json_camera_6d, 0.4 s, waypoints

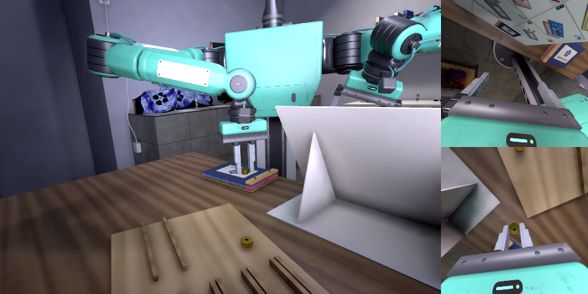R 63 53 629, 7 97 22, -99 10 -13, 22. L 344 -62 628, -6 77 64, -86 -36 35, 110. Base. Camera 312, -7 -97 -23
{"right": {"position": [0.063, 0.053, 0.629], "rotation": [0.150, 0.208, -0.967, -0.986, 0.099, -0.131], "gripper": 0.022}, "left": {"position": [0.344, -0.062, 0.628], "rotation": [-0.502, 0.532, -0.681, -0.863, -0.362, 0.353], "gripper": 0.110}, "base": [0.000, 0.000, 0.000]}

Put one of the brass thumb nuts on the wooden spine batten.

{"right": {"position": [0.097, 0.033, 0.734], "rotation": [0.150, 0.209, -0.966, -0.986, 0.099, -0.131], "gripper": 0.000}, "left": {"position": [0.344, -0.062, 0.628], "rotation": [-0.502, 0.532, -0.681, -0.863, -0.362, 0.354], "gripper": 0.110}, "base": [0.000, 0.000, 0.000]}
